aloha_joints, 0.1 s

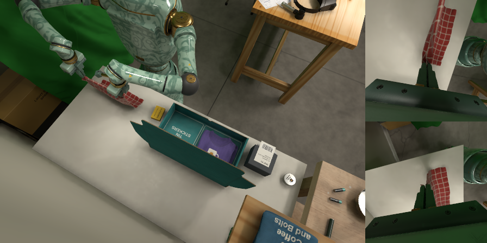R joints 115 38 -103 113 130 -99 15, 453 -145 958, -1 0 -100, -100 2 1, 2. L joints 97 38 -78 111 130 -109 17, 462 107 984, -1 -21 -98, -100 1 0, 2. Torso joints 265. Base. Camera 792 599 1864, -36 -17 -92, -46 89 2
[1.698, 0.663, -1.353, 1.935, 2.266, -1.894, 0.304, 0.02, 2.002, 0.660, -1.792, 1.970, 2.261, -1.727, 0.256, 0.02, 0.265, 0.000, 0.000, 0.000]

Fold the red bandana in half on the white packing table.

[1.681, 0.630, -1.367, 1.866, 2.228, -1.903, 0.271, 0.00, 1.963, 0.641, -1.790, 1.904, 2.224, -1.720, 0.212, 0.02, 0.266, 0.000, 0.000, 0.000]
